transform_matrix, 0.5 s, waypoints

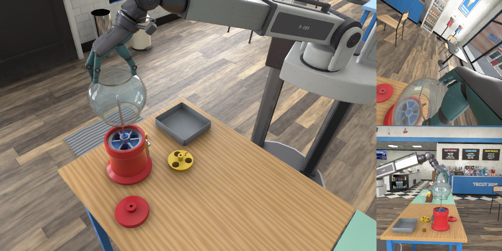R 687 -488 415, 0 1 -100, 79 -61 0, 92, tips 15 -8 122, 21 97 121, 4 100 124, -13 96 120, -28 94 102. Base. Camera 1153 -5 835, -65 -34 -68, -49 87 3
matrix: 0.613 0.790 0.003 0.687 0.790 -0.613 0.006 -0.488 0.007 -0.001 -1.000 0.415; gripper: 0.092; thumb: 0.015 -0.008 0.122; index: 0.021 0.097 0.121; middle: 0.004 0.100 0.124; ring: -0.013 0.096 0.120; little: -0.028 0.094 0.102
base: 0.000 0.000 0.000

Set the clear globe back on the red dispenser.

matrix: 0.613 0.790 0.003 0.687 0.790 -0.613 0.005 -0.488 0.006 -0.001 -1.000 0.361; gripper: 0.077; thumb: 0.015 0.023 0.123; index: 0.020 0.082 0.123; middle: 0.004 0.092 0.124; ring: -0.013 0.092 0.121
